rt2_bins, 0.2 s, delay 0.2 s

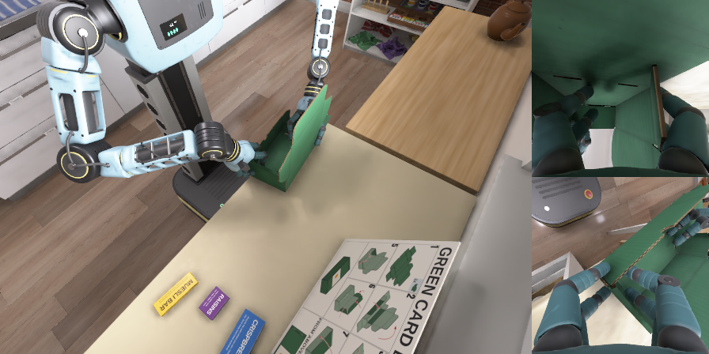R 389 -87 802, 9 48 -87, 37 80 47, 13, tips 20 -21 130, 19 8 127, -19 14 127, -19 -21 130. L 439 101 769, 29 -71 -64, 92 40 -2, 75, tips 19 48 131, 19 -43 130, -19 -40 131, -19 44 131. Base. Camera 718 -396 1443, -36 39 -85, 78 62 -5

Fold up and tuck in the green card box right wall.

0 127 125 129 156 122 125 249 128 123 130 128 136 132 128 137 133 128 119 131 128 128 128 128 128 128 118 128 129 128 128 127 128 128 126 128 128 129 128 128 128 128
